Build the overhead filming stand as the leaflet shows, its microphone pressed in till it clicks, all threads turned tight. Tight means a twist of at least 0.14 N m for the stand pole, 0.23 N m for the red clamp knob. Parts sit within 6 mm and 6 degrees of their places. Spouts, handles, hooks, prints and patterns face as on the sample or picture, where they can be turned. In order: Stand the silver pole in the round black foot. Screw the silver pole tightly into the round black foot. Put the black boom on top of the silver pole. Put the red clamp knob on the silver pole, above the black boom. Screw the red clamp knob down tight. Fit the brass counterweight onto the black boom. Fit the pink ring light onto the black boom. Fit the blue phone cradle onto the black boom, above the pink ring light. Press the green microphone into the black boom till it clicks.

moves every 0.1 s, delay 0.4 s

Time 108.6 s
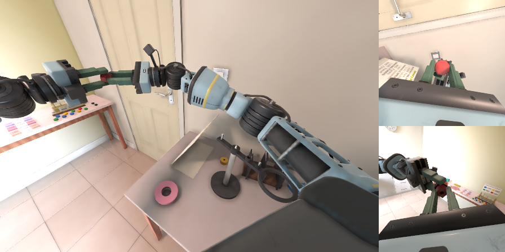C535 R431527356401500483485459590022e551547329 L432524357560497580529408475032e371539243 E479535

R510499501 L496499499
R518498503 L493502496500500502500
R522494503 L492505494499500505500
R519486503 L493510492498501510500
R512478501 L496516490497501514500
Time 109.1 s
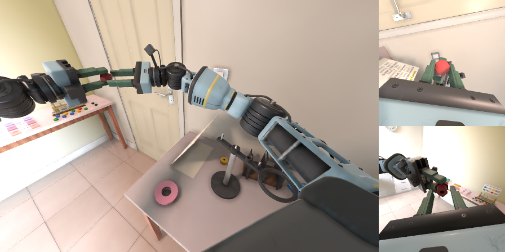C535 R433527356401500484485459590040e553547329 L431523357560497580529408475032e371539243 E479535

R506478501 L496522488496501517500
R502483501 L497523488495501518500
R500491500 L497524488495502519500
L497524488495501519500
L497524487496501519500
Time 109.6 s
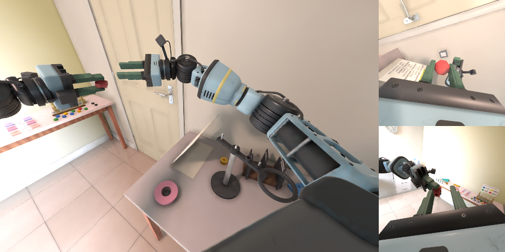C535 R441519357401500484485459590040e559543329 L428530353560512579547414478032e369534237 E479535

L497523487496501520500
L497524487495502520500e507475495
L497523487495502519500
L496523487495501519500
L496523487496501519500
